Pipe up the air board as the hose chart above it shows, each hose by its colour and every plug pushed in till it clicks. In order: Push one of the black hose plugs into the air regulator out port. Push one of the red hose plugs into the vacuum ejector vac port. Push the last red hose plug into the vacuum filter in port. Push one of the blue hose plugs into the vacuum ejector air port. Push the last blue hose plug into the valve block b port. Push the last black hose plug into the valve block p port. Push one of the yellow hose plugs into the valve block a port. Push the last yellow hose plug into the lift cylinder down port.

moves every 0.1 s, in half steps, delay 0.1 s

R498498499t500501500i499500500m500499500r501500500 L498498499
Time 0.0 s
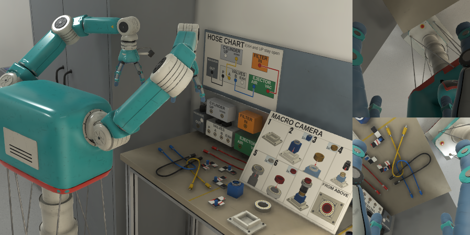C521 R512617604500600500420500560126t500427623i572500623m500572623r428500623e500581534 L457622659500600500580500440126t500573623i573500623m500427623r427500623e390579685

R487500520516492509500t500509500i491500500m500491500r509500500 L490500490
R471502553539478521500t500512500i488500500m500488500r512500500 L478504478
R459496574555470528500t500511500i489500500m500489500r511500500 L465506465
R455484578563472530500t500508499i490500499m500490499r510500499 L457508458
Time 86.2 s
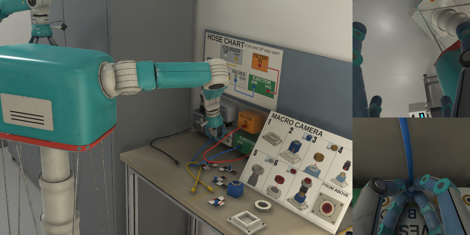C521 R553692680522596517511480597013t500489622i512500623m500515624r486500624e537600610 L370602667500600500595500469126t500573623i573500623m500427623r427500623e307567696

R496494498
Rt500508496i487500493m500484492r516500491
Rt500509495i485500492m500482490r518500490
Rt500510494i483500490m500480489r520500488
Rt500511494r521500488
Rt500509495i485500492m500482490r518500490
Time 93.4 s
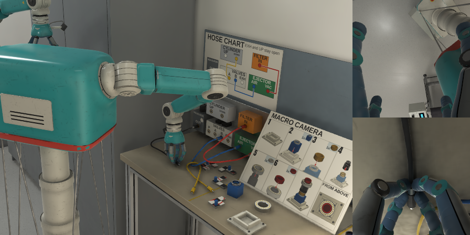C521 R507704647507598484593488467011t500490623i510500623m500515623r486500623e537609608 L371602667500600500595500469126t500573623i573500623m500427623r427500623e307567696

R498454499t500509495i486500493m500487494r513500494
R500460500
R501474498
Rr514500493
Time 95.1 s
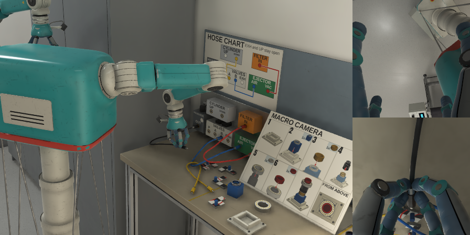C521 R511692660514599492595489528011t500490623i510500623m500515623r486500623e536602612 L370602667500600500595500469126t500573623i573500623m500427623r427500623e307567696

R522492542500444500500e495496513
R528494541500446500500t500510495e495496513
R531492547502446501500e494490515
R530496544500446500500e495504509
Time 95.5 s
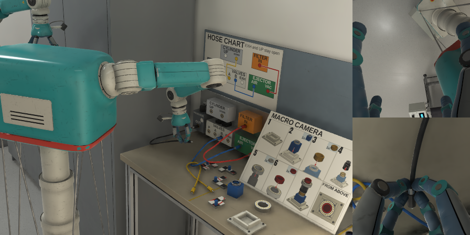C521 R516691670516599499576489564011t500490623i510500623m500515623r486500623e535600615 L370601667500600500595500469126t500573623i573500623m500427623r427500623e307567696

R534492546502444501500e496504507
R537496545500444500500e494498511
R535498544500446500500
R534494546502448501500
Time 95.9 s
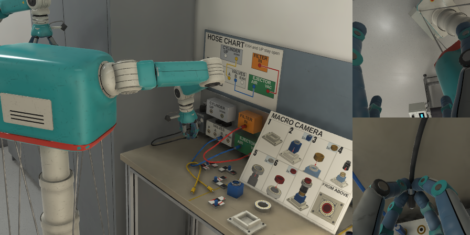C521 R523690680515599505544489589011t500490624i510500623m500515623r486500623e534601618 L370602667500600500595500469126t500573623i573500623m500427623r427500623e307567696

R536498543500456500500
R533504532501472498500
R526510523
R516506513500498500500
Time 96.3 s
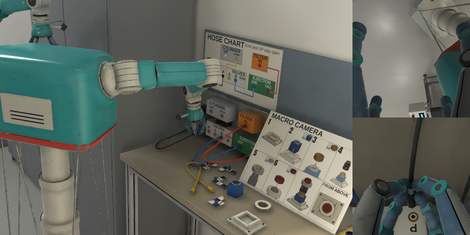C521 R531690689513599509515489598011t500490624i510500623m500515623r486500623e532603621 L370602667500600500595500469126t500573623i573500623m500427623r427500623e307566696

R508500507
R504496502
hold
R501496498
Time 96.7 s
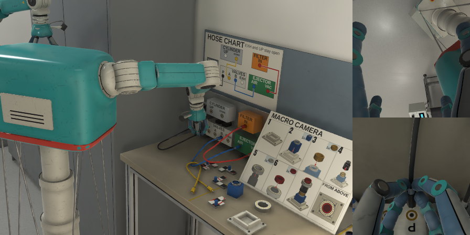C521 R533692691513599509514489598011t500490624i510500623m500515623r486500623e531605623 L370602667500600500595500469126t500573623i573500623m500427623r427500623e307566696

hold
Le499508497
R507496504
R515496510499500502500
R516494513
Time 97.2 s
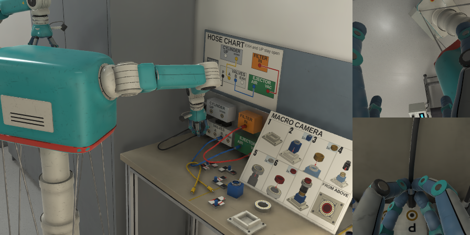C521 R534692692513599509514489598011t500490624i510500623m500515623r486500623e531606622 L370602667500600500595500469126t500573623i573500623m500427623r427500623e307568696

R511500506
R510498508
R510496508
R508496507501500498500
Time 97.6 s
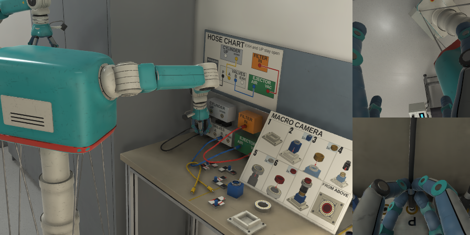C521 R537691694512599509514489598011t500490624i510500623m500515623r486500623e530607624 L370602667500600500595500469126t500573623i573500623m500427623r427500623e307567696

R510496508505500496500t500511494i484500491m500485492r515500492
R513496509506500494500t500512493i483500490m500484491r517500491
R515496510506500494500t500514492i481500488m500482490r519500489
R518494512506500494500
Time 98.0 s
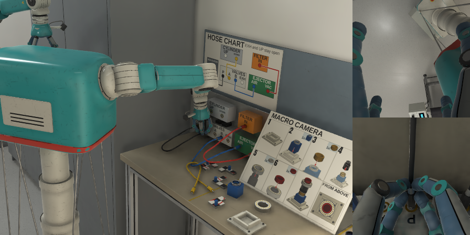C521 R538692695513599510514488598011t500490624i510500623m500514623r486500623e530607625 L370602667500600500595500469126t500573623i573500623m500427623r427500623e307567696

R520494513
R523494517505500496500
R521494516
hold
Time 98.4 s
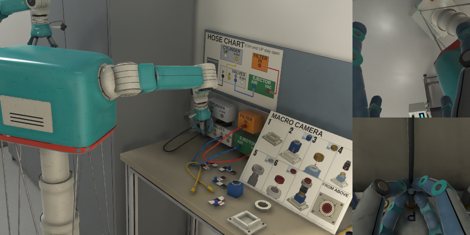C521 R539692696515598511514487598011t500490624i510500623m500514623r486500623e529608625 L370601667500600500595500469126t500573623i573500623m500427623r427500623e307567696

hold
R515494510
R509494505
R502496501
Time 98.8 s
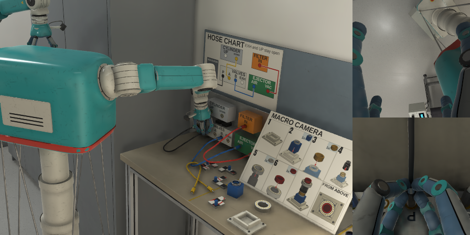C521 R539692696515598511513487598011t500490624i510500623m500514623r486500623e529608625 L370601667500600500595500469126t500573623i573500623m500427623r427500623e307567696

R497496496
R497496496
Rt500512493i484500490m500484491r516500491
Rt500510494i486500492m500487493r514500493
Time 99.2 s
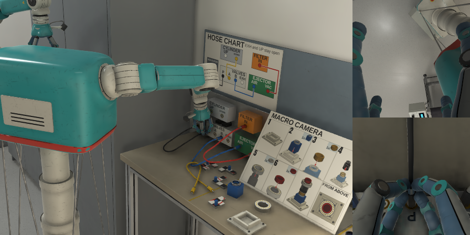C521 R539692696516598513514485598011t500490623i509500623m500515623r486500623e530607624 L371602667500600500595500469126t500573623i573500623m500427623r427500623e307567696

hold
Rt500510495i487500493r513500493
Rt500505496i492500495m500492495r509500495
Rt500496499i503500499m500500499r500500499
Rt500489500i511500500m500506500r494500500
Rt500489500i512500500m500507500r493500500
Rt500490500i512500500m500507500r493500500
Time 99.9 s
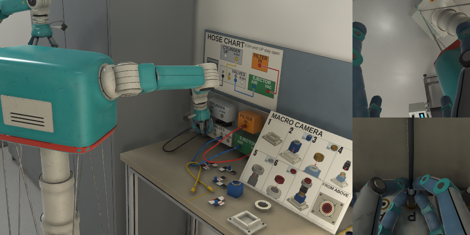C521 R539692696516598513513485598017t500486623i513500623m500516623r484500623e530607624 L370602667500600500595500469126t500573623i573500623m500427623r427500623e307567696

Rt500496500i506500500m500504500
Rt500499500i502500500r498500500
R498494499t500499500i501500500m500502500r498500500
R490478492
